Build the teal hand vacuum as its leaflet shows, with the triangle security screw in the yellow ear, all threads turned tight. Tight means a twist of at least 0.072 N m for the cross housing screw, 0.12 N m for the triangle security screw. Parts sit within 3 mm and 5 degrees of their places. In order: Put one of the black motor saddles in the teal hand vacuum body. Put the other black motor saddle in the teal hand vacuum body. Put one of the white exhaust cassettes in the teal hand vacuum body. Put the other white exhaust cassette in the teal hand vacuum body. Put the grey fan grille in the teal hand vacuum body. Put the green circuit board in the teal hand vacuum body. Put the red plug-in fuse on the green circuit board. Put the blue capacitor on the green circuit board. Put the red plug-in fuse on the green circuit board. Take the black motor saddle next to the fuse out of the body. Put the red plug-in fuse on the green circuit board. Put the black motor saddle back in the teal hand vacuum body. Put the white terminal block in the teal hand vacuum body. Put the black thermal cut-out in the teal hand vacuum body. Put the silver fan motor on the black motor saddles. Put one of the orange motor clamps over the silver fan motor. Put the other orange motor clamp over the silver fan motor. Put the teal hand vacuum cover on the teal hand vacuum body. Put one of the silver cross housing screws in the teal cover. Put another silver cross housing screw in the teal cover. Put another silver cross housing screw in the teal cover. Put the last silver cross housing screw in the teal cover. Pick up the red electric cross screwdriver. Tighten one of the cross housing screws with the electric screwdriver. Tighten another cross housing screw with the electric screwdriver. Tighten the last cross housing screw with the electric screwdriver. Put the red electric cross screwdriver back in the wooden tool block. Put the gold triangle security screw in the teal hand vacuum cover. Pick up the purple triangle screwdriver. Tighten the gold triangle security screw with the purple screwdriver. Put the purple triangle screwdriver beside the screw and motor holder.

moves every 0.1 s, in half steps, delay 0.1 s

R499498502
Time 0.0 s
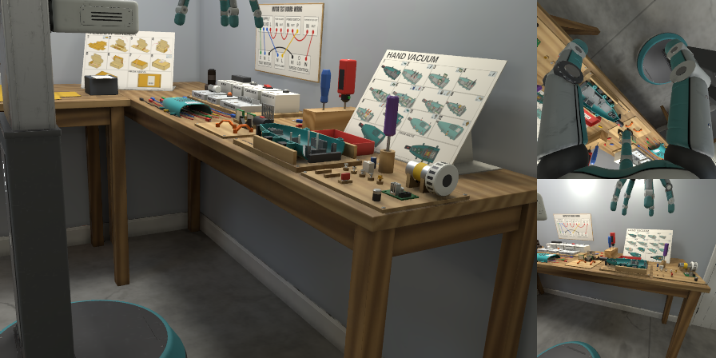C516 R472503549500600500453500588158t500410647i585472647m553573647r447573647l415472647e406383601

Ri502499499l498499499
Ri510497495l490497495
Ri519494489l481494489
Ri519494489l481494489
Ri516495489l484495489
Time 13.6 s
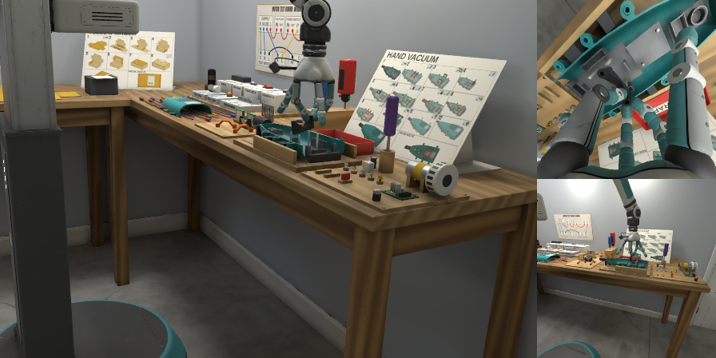C516 R528559604500600500587500549010t500488646i598468641m507512646r493511645l400468640e460421611

hold
hold
R498498503
hold
R497498501
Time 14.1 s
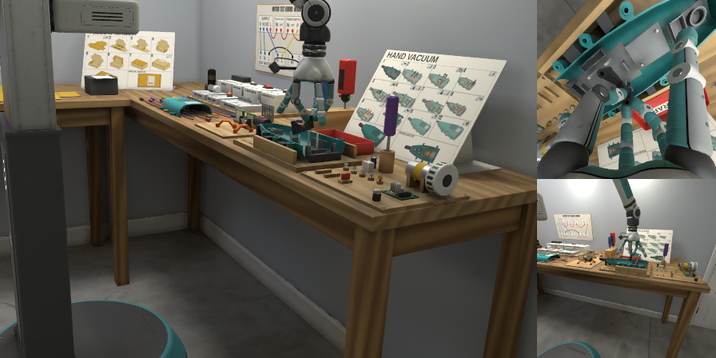C516 R528559604500600500587500549010t500488646i598468641m507512646r493511645l400468640e460421611

hold
hold
R498498499500502504500
R499498497498504511500
R499498497496506514500
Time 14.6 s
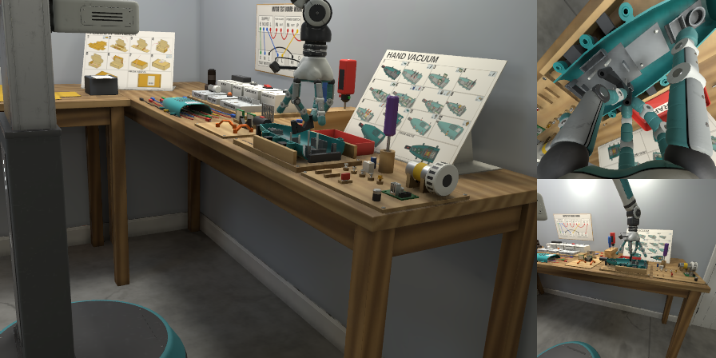C516 R528559604496600499588504548010t500488646i598468641m507512646r493511645l400468640e461422611

R498498496495506516500
R498498496494506517500
R498500496496506518500
R499500497497504512500
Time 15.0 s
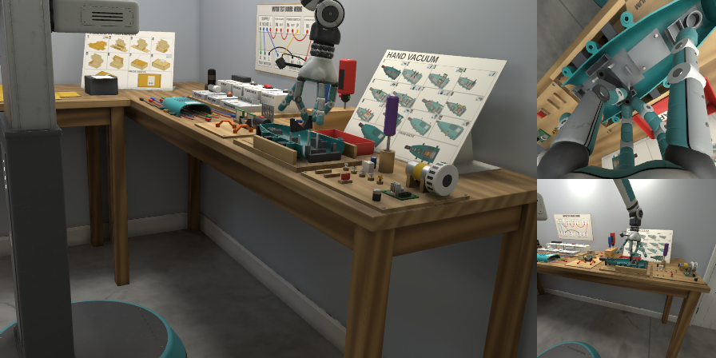C516 R528559603483599496589517543010t500488646i598468641m507511646r493511645l400468640e464428612

R498502499499502506500m496495497r503497498
R497502501
R497504501
R497502501
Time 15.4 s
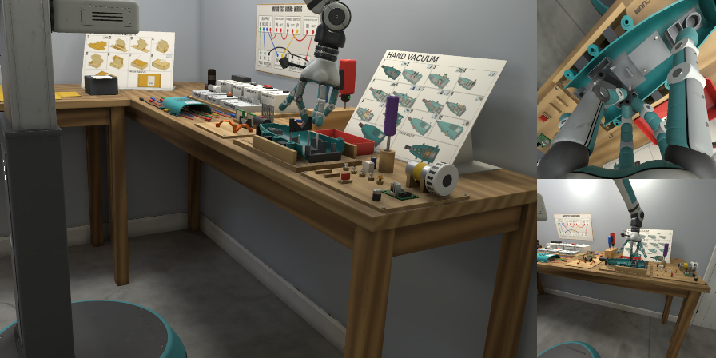C516 R528560603480598496589520542010t500488646i598468641m508511646r493511645l400468640e465430612

R497504501
R498504499
R500508500
R497510501
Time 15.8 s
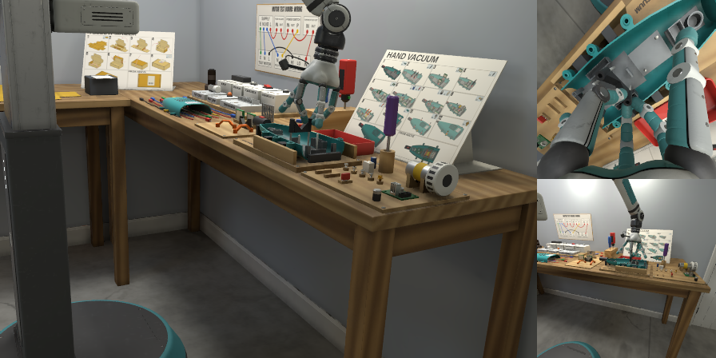C516 R528562603481598495589519542010t500488646i598468641m508512646r493511646l400468640e465431612

R496512500
R496512500t500505497m495492495r505495496
R496514500t500505497m494490494r506493495
R496514500t500506497
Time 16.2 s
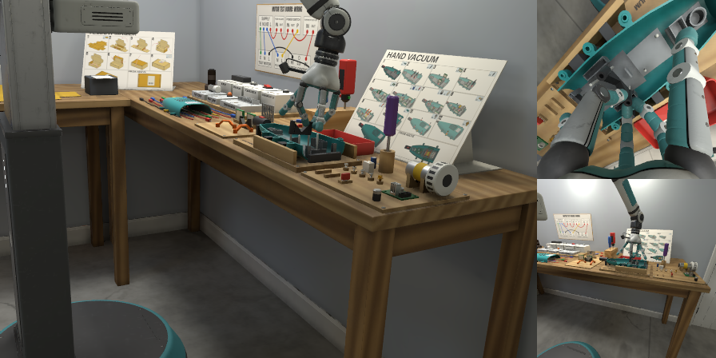C516 R528565603480598496589520542010t500489645i598468641m508512646r493511645l400468640e466433612

R498508499t500504499m496494497r504497498
R498508499t500504498
R497510501r503498498
R497510501t500505497m496495496
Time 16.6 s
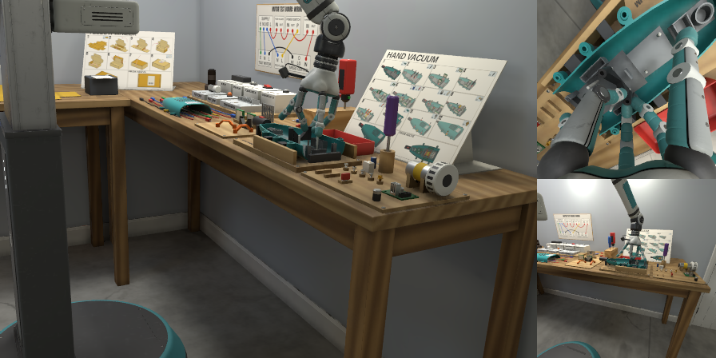C516 R528567603481598496589519542010t500488646i598468641m508511646r493511645l400468640e467435612

R498508499
R498508499
R498508499
R497508501
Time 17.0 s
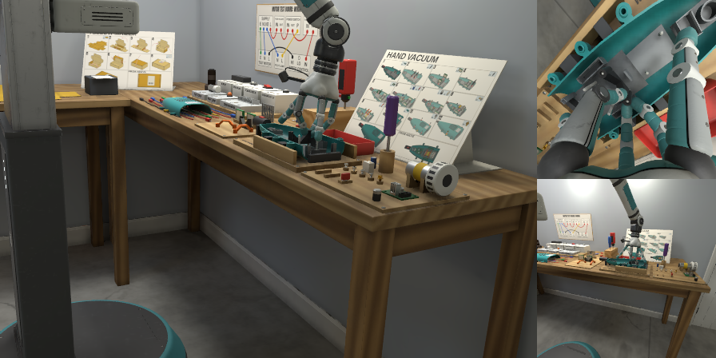C516 R528569603481598496589519542010t500488646i598468641m507511646r493511645l400468640e467436611

R497508501
R497506501
hold
Rt500507496m496494497r504497498
Rt500508495r505496497
